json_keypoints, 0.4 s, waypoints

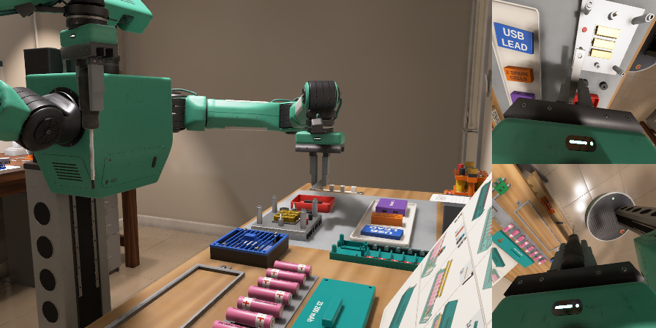R 333 -327 304, -1 0 -100, -95 32 1, 29. L 591 146 108, 1 0 -100, -100 -3 -1, 15. Base. Camera 877 -851 309, -43 89 -15, 90 44 -1
{"right": {"points": [334.6, -326.2, 424.3, 356.4, -334.5, 304.1, 310.1, -319.1, 304.6]}, "left": {"points": [590.3, 146.0, 228.1, 573.6, 145.8, 108.0, 608.6, 146.7, 108.2]}, "base": [0.0, 0.0, 0.000]}

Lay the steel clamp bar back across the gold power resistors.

{"right": {"points": [334.7, -327.1, 424.3, 342.8, -330.7, 304.2, 323.8, -324.4, 304.4]}, "left": {"points": [539.7, 76.2, 216.2, 530.4, 75.2, 96.2, 550.4, 76.0, 96.3]}}
